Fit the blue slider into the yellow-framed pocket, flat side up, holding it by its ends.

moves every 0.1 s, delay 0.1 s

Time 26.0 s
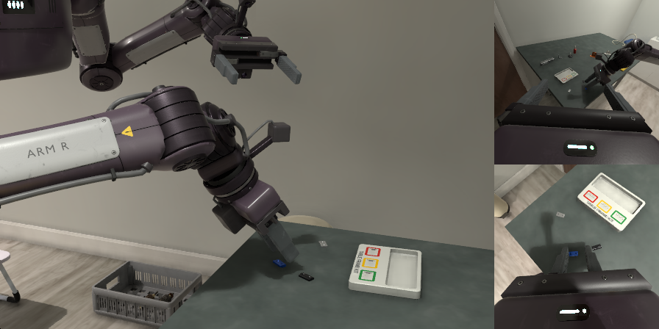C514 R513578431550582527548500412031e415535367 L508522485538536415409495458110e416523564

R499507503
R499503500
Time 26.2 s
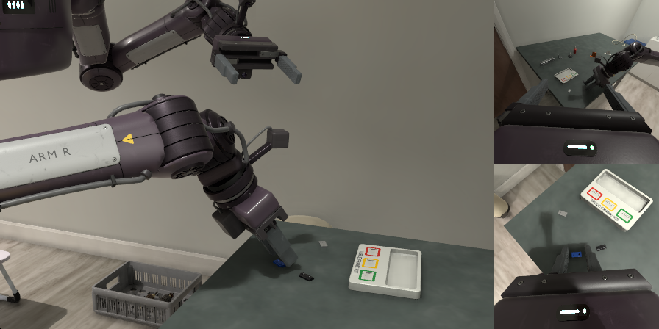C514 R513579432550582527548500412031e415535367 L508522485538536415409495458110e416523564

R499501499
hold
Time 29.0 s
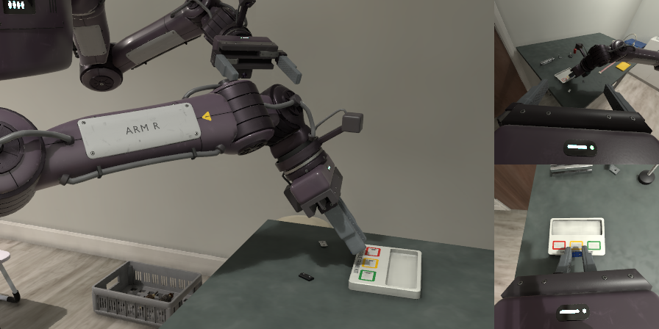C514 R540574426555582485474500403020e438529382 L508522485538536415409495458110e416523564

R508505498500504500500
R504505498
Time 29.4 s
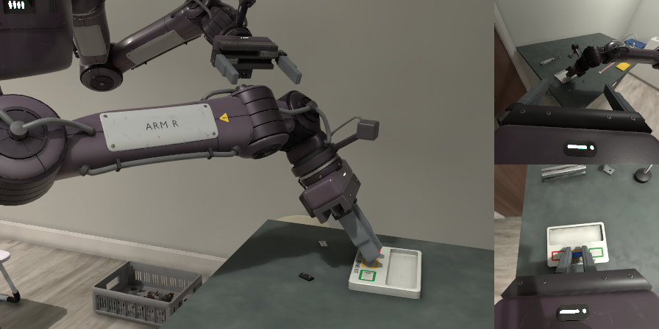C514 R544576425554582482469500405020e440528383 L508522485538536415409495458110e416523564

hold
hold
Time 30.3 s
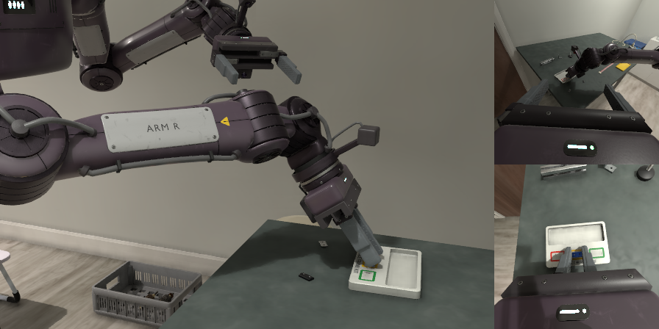C514 R544578425554582482469500405020e440528383 L508522485538536415409495458110e416523564

R499500500
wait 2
R499500499500500500510
R499500499500500500506
hold
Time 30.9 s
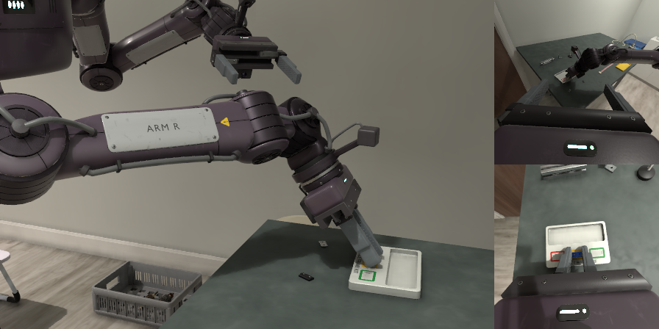C514 R544578425555582482469500405020e440528384 L508521485538536415409495458110e416523564

hold
hold
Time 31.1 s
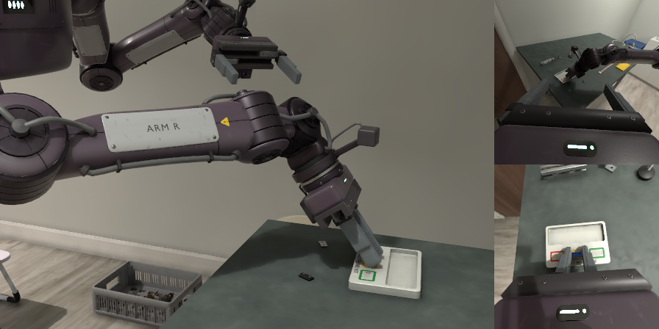C514 R544578425555582482469500405027e440528383 L508522485538536415409495458110e416523564

hold
hold
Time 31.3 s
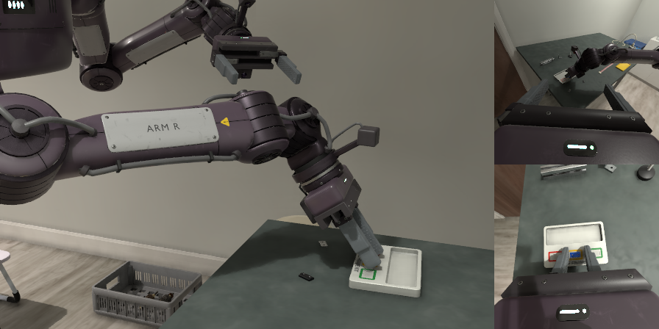C514 R544578425555582482469500405030e440528383 L508522485538536415409495458110e416523564

hold
R498498499
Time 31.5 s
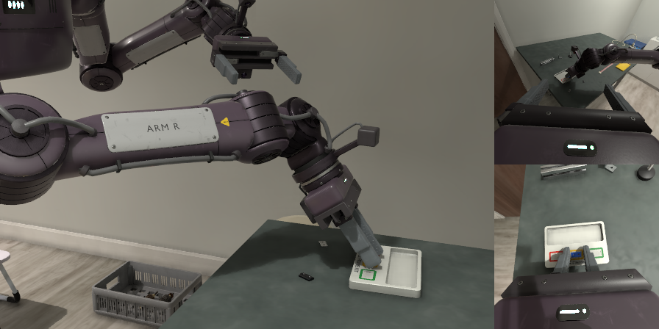C514 R544578425555582482469500405026e440528383 L508522485538536415409495458110e416523564

R498492499e498502504
R497483500500500500534
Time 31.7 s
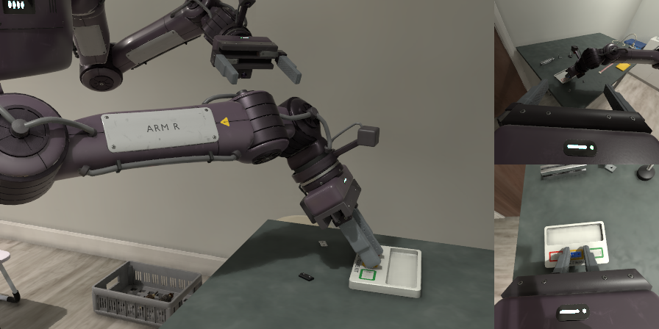C514 R544577425554582482469500405026e440528384 L508522485538536415409495458110e416523564

R493473502
R489466503
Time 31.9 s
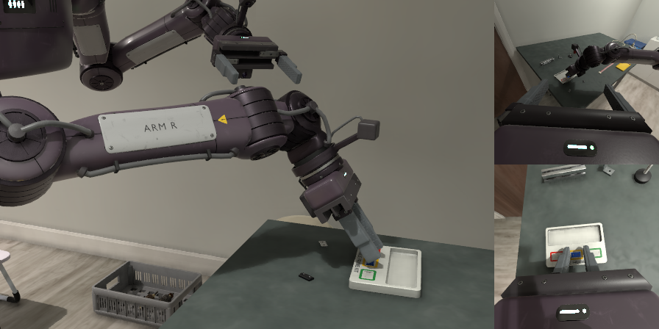C514 R543573426554582482469500405026e439529384 L508522485538536415409495458110e416523564

R486466504
R484470504
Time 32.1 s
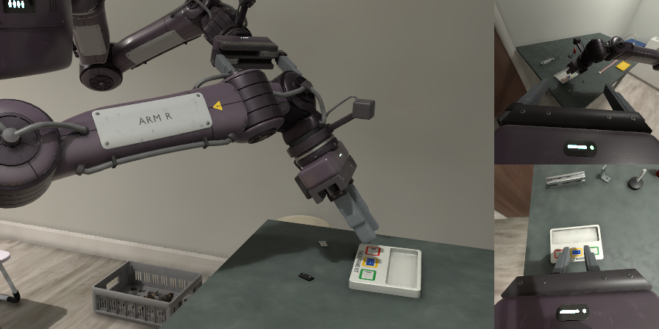C514 R541565426555582482469500405042e438530384 L508522485538536415409495458110e415523564

R487478503
R491486502
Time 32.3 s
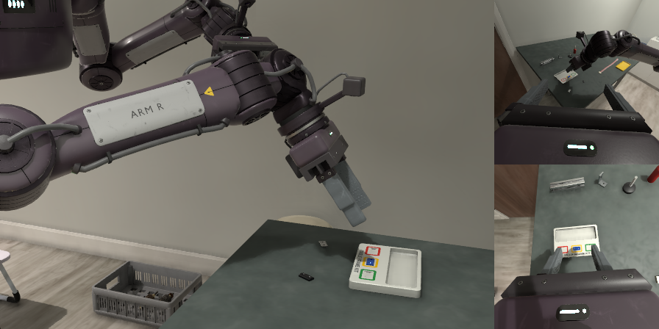C514 R537559427555582482469500405060e436531385 L508521485538536415409495458110e416523564

R495494500
hold
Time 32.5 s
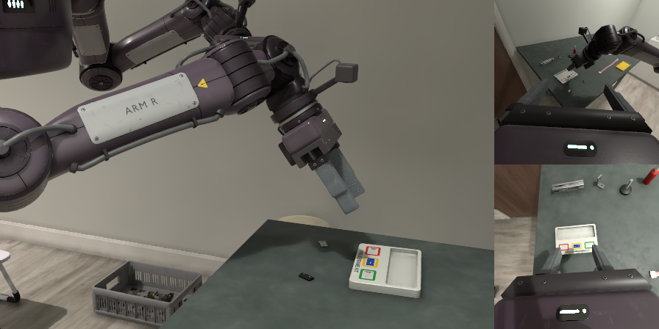C514 R536557428554582482469500405060e436532386 L508521485538536415409495458110e416523564

R499499499
hold
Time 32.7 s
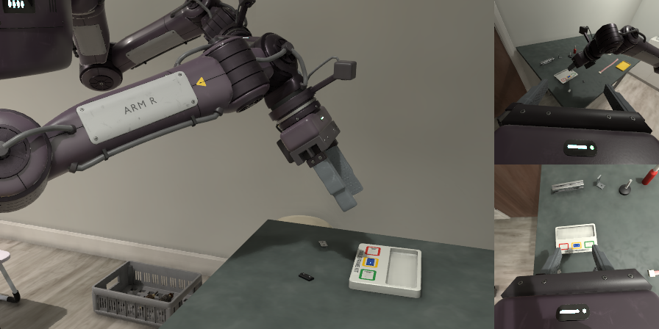C514 R536557428554582482469500405060e436532386 L508522485538536415409495458110e416523564

hold
hold
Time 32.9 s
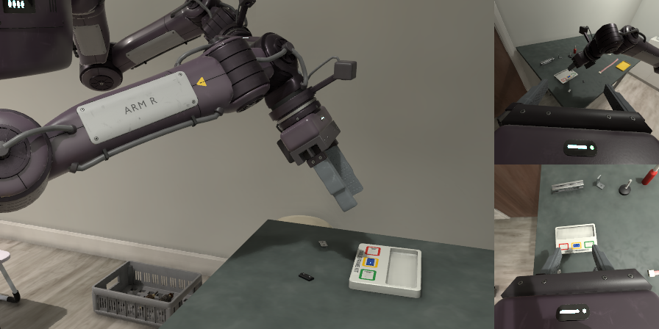C514 R536557428554582482469500405060e436532386 L508522485538536415409495458110e416523564

hold
hold
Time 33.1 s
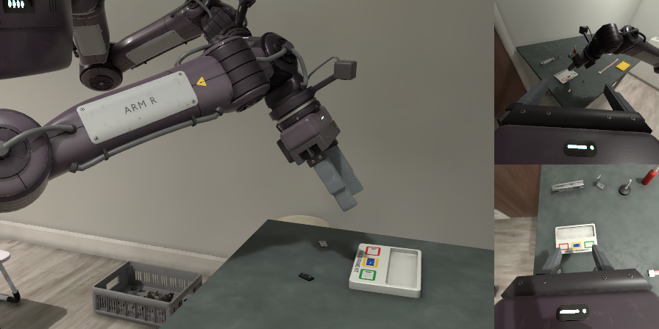C514 R536557428554582482469500405060e436532386 L508521485538536415409495458110e416523564

hold
hold
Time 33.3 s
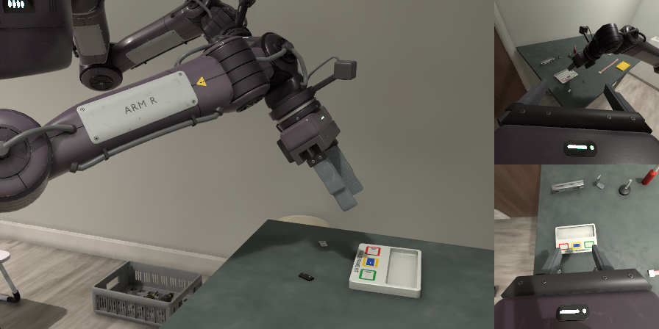C514 R536557428554582482469500405060e436532386 L508522485538536415409495458110e416523564

done
